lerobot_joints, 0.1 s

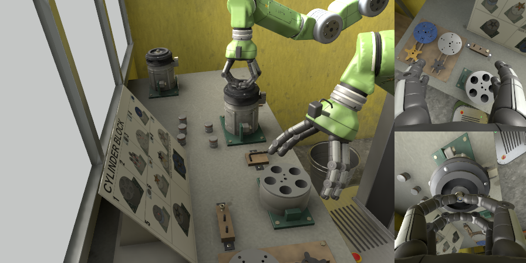R joints -3 -3 60 62 129 147 -17, 543 -143 178, 10 14 -98, -81 58 0, 9, tips 19 -12 130, 18 13 131, -18 5 129, -18 -5 129. L joints 10 -9 48 85 144 111 -124, 591 288 200, 54 9 -84, 21 -98 3, 126, tips 18 74 147, 18 -74 147, -18 -74 147, -18 74 147. Torso joints 776. Base. Camera 899 690 637, -19 -80 -57, -96 29 -8
{"right_j1.pos": -2.5, "right_j2.pos": -3.2, "right_j3.pos": 59.8, "right_j4.pos": 62.2, "right_j5.pos": 129.3, "right_j6.pos": 146.8, "right_j7.pos": -17.5, "right_grip.pos": 7, "right_thumb_x.pos": 18.9, "right_thumb_y.pos": -12.0, "right_thumb_z.pos": 130.2, "right_index_x.pos": 18.4, "right_index_y.pos": 13.1, "right_index_z.pos": 130.5, "right_middle_x.pos": -18.4, "right_middle_y.pos": 5.4, "right_middle_z.pos": 128.7, "right_ring_x.pos": -18.4, "right_ring_y.pos": -5.3, "right_ring_z.pos": 129.2, "left_j1.pos": 10.3, "left_j2.pos": -9.0, "left_j3.pos": 48.3, "left_j4.pos": 85.2, "left_j5.pos": 144.1, "left_j6.pos": 111.2, "left_j7.pos": -123.6, "left_grip.pos": 100, "left_thumb_x.pos": 18.4, "left_thumb_y.pos": 74.0, "left_thumb_z.pos": 146.6, "left_index_x.pos": 18.4, "left_index_y.pos": -74.1, "left_index_z.pos": 146.5, "left_middle_x.pos": -18.4, "left_middle_y.pos": -74.1, "left_middle_z.pos": 146.5, "left_ring_x.pos": -18.4, "left_ring_y.pos": 74.1, "left_ring_z.pos": 146.5, "t1.pos": 775.6, "forward.pos": 0.0, "left.pos": 0.0, "turn_left.pos": 0.0}

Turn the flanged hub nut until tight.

{"right_j1.pos": -4.0, "right_j2.pos": -1.4, "right_j3.pos": 52.8, "right_j4.pos": 70.0, "right_j5.pos": 125.2, "right_j6.pos": 146.2, "right_j7.pos": 11.6, "right_grip.pos": 0, "right_thumb_x.pos": 18.7, "right_thumb_y.pos": -3.0, "right_thumb_z.pos": 124.9, "right_index_x.pos": 18.4, "right_index_y.pos": -1.6, "right_index_z.pos": 122.2, "right_middle_x.pos": -18.4, "right_middle_y.pos": -6.9, "right_middle_z.pos": 121.2, "right_ring_x.pos": -18.4, "right_ring_y.pos": 7.3, "right_ring_z.pos": 121.5, "left_j1.pos": 10.3, "left_j2.pos": -8.9, "left_j3.pos": 48.2, "left_j4.pos": 85.0, "left_j5.pos": 144.1, "left_j6.pos": 111.2, "left_j7.pos": -123.6, "left_grip.pos": 100, "left_thumb_x.pos": 18.4, "left_thumb_y.pos": 74.0, "left_thumb_z.pos": 146.6, "left_index_x.pos": 18.4, "left_index_y.pos": -74.1, "left_index_z.pos": 146.5, "left_middle_x.pos": -18.4, "left_middle_y.pos": -74.1, "left_middle_z.pos": 146.5, "left_ring_x.pos": -18.4, "left_ring_y.pos": 74.1, "left_ring_z.pos": 146.5, "t1.pos": 775.5, "forward.pos": -0.1, "left.pos": 0.1, "turn_left.pos": 0.0}
